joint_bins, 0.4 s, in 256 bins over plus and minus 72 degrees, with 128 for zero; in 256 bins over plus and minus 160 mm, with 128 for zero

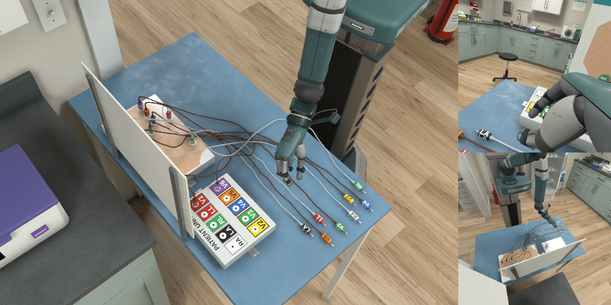R joints -20 56 122 -55 38, 551 214 122, 26 49 -83, 97 -18 19, 11, tips 15 28 124, 16 65 125, 6 43 73. Torso joints 839. Base. Camera 1148 493 1199, -42 -36 -83, -66 76 1

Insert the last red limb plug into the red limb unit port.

119 153 110 120 169 28 128 128 128 128 128 128 128 128 128 128 128 128 128
